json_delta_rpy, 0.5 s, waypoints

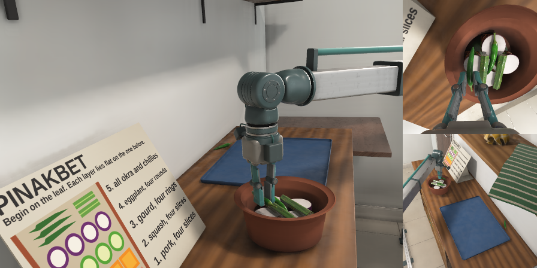R 834 -539 113, 0 0 -100, -81 59 0, 14. Base. Camera 1489 -303 447, -84 -48 -26, -48 87 -8

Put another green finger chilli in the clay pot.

{"arm": {"position": {"x": 0.3, "y": 0.3, "z": -33.2}, "rotation": {"roll": 0.0, "pitch": -0.1, "yaw": 0.4}, "grip": 0.13}, "base": {"forward": -0.4, "left": -0.1, "turn_left": 0.0}}
